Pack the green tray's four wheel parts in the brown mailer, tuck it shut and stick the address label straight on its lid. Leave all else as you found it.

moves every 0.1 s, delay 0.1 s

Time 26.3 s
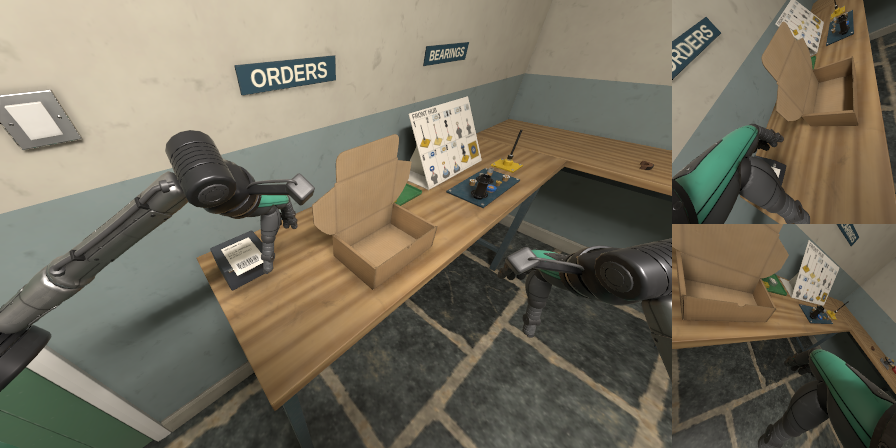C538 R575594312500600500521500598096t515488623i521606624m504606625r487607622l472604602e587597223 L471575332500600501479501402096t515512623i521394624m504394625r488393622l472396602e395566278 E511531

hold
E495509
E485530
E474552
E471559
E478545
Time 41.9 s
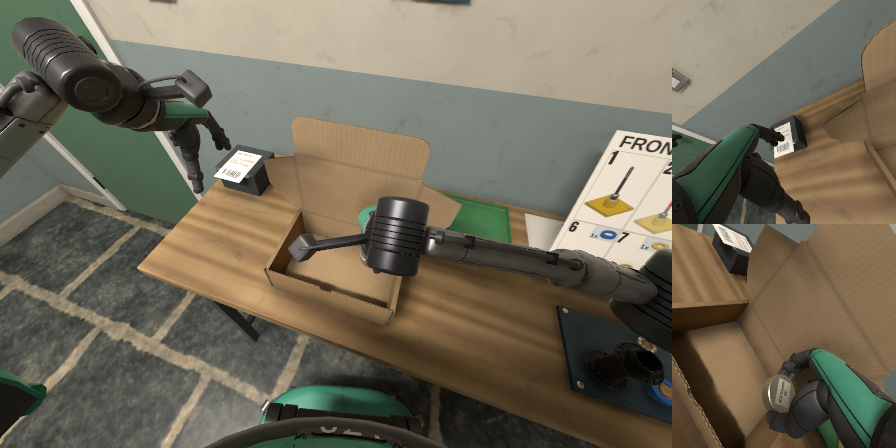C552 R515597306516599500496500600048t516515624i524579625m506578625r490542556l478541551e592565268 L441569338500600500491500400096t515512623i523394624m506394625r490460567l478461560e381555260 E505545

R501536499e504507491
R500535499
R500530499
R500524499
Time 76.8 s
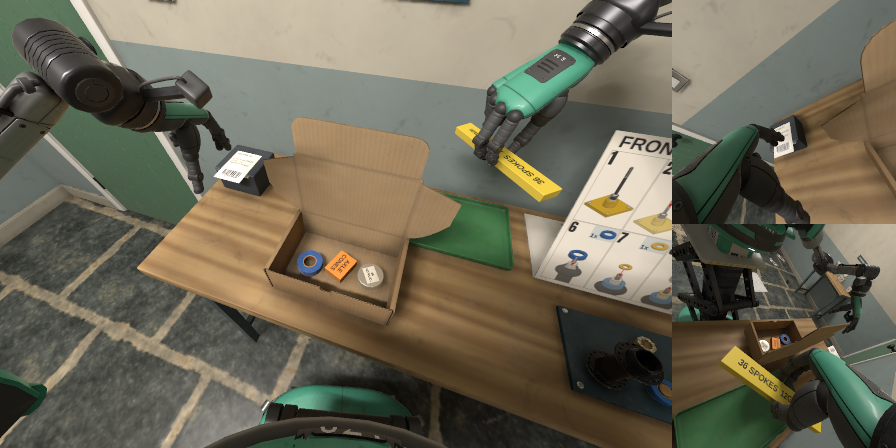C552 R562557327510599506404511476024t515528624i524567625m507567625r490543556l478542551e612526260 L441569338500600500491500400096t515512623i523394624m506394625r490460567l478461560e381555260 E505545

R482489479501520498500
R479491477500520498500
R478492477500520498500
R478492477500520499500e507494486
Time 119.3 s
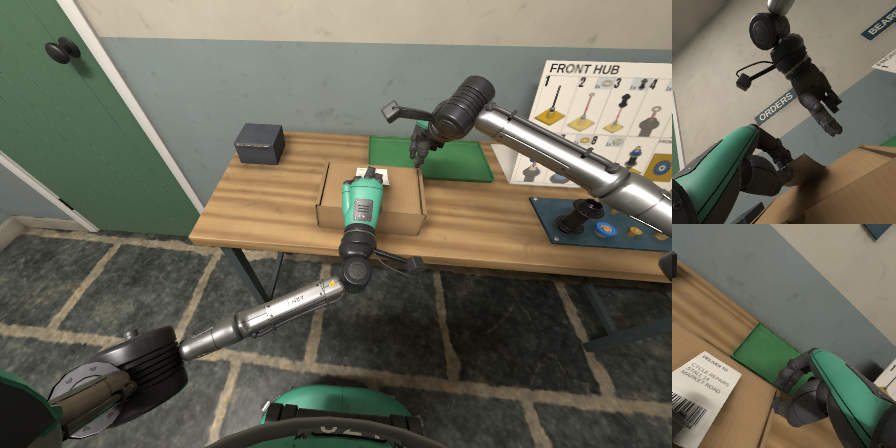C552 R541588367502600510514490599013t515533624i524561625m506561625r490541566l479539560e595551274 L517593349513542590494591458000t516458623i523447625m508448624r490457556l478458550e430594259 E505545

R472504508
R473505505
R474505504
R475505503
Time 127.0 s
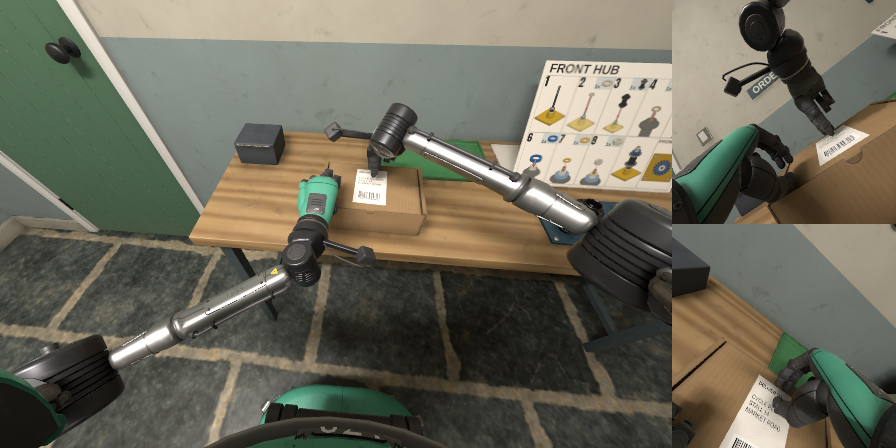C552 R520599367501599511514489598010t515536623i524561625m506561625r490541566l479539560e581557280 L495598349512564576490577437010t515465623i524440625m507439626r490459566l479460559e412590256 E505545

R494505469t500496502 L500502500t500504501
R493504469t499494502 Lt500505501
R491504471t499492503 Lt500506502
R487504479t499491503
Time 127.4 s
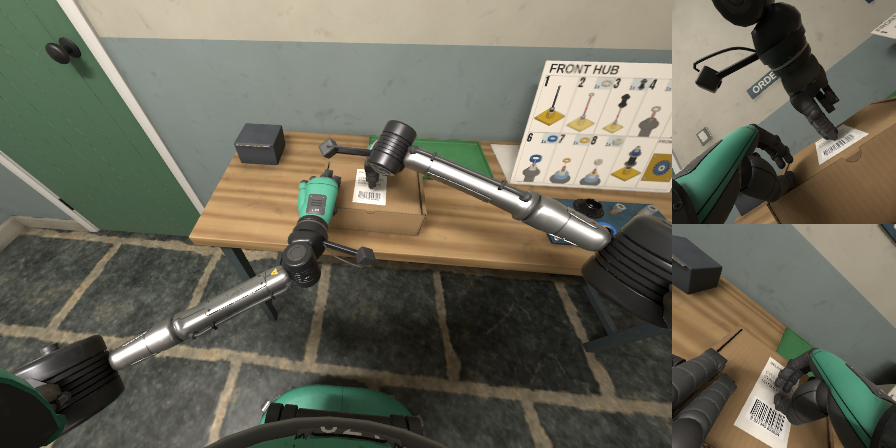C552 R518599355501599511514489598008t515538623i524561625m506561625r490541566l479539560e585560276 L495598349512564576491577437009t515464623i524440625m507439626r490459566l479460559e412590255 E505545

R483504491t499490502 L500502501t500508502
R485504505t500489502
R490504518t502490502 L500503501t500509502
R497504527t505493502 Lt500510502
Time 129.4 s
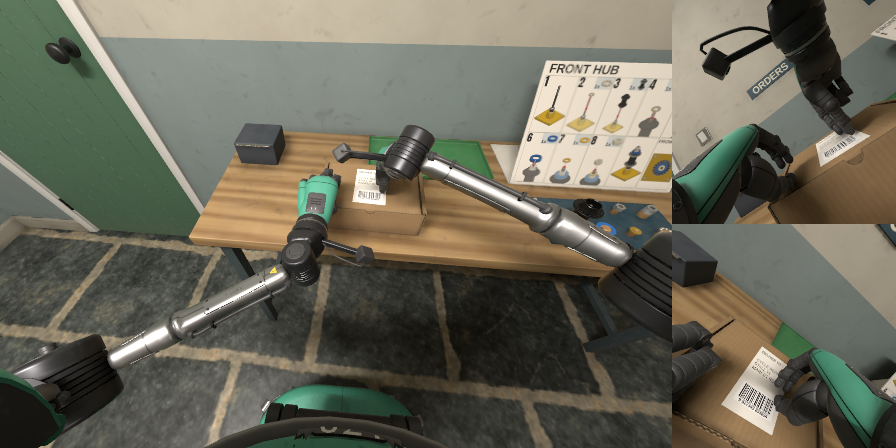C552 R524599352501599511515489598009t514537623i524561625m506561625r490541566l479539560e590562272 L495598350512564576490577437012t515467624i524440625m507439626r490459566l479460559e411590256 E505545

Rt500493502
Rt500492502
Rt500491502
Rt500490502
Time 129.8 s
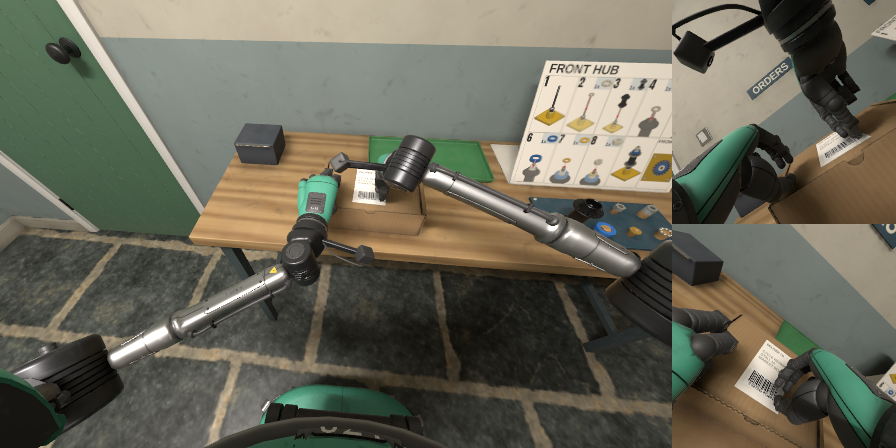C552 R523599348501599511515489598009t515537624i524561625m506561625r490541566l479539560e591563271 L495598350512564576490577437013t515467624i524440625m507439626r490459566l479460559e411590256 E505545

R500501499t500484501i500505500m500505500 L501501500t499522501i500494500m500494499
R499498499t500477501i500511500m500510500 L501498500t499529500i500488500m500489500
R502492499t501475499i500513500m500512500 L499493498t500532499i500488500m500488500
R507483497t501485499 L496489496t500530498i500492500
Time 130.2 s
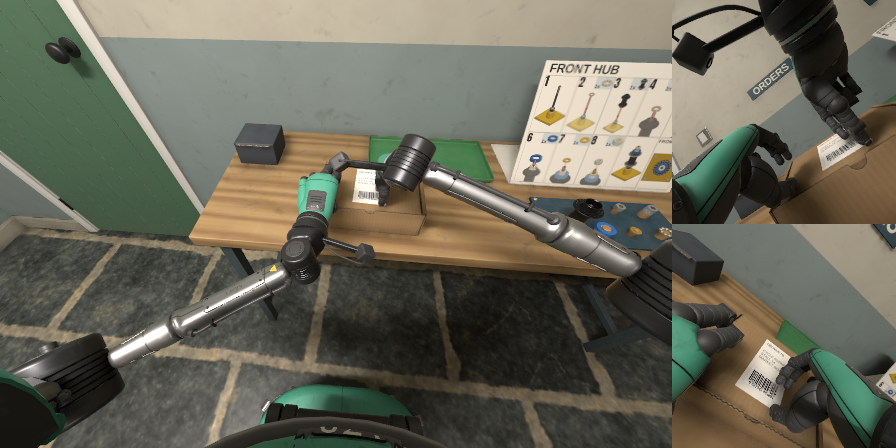C552 R523598348501599510514489598040t515515625i524571625m506570625r490541566l479539560e591562271 L495595349512564576490577437035t515479624i524429625m507429625r490459566l479460559e411589256 E505545

R517477491t500501500 L490484493t500525498
R528475483t500508500i500501500e528486485 L483480489t499517499
R538476477t500508500 L476476485t499507500
R543476473 L472474482t499490501
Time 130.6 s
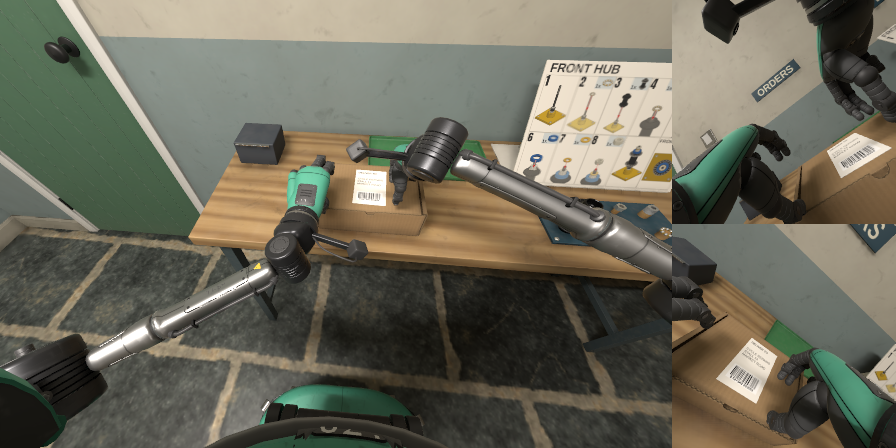C552 R534588341501599511514489598042t515517624i524575625m506574625r490541566l479539560e601557265 L489588345512564576490577437061t515502623i524426625m507426625r490459566l479460559e404586254 E505545

R541480474 L472477483t500481501
R536482478 L476481485t500483501e474482492
R525488485 L483488490t500489500e481485495
R512494493 L492494496
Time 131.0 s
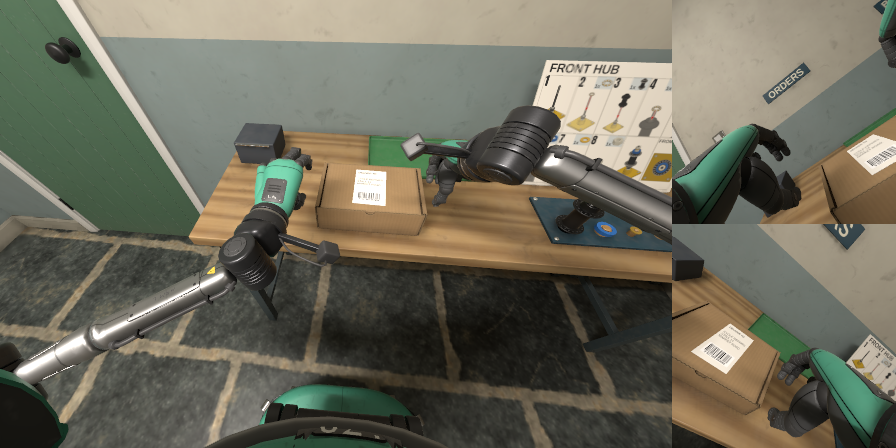C552 R548581332501599511514489598041t515518624i524575625m506574625r490541566l479539560e612551253 L479580339512564576490577437042t515483625i524426625m507425625r490459566l479460559e393579250 E505545

hold
hold
hold
hold
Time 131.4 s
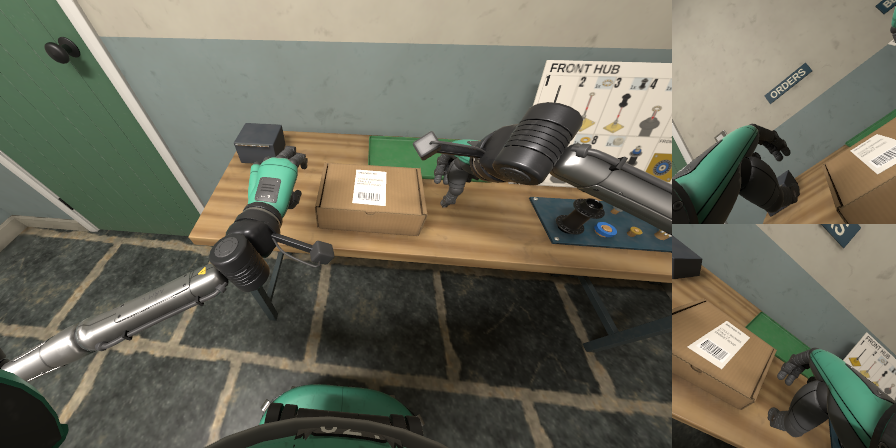C552 R549581332501599510514489598041t515518624i524575625m506574625r490541566l479539560e613551252 L479580339512564576490577437040t515481624i524426625m507425625r490459566l479460559e393579250 E505545

hold
hold
hold
hold
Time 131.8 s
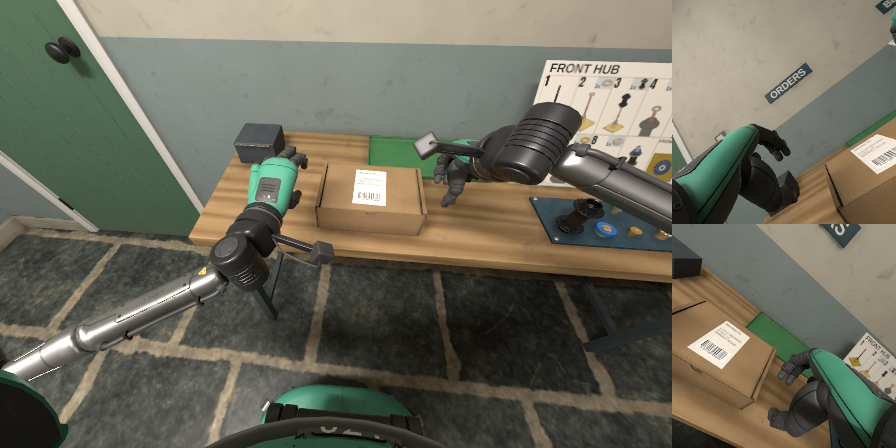C552 R549581332501599510514490598041t515518624i524575625m506574625r490541566l479539560e613551252 L479580339512564576490577437040t515481624i524426625m507425625r490459566l479460559e393579250 E505545

hold
hold
hold
hold
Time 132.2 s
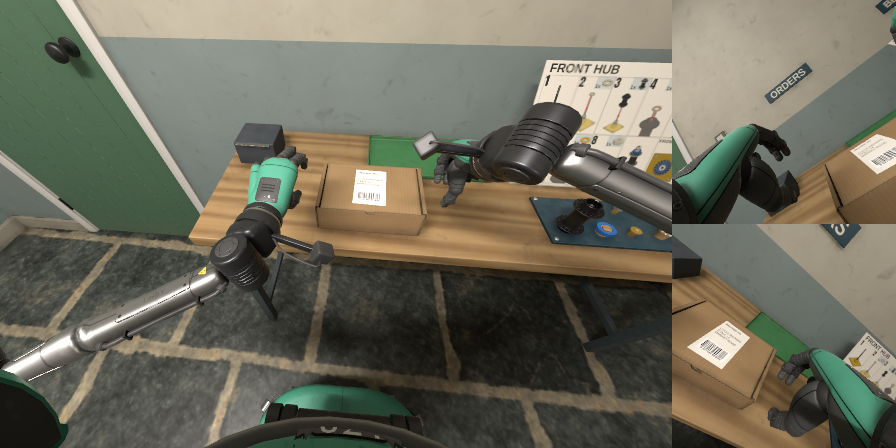C552 R549581332501599510514490598041t515518624i524575625m506574625r490541566l479539560e613551252 L479580339512564576490577437040t515481624i524426625m507425625r490459566l479460559e393579250 E505545

done
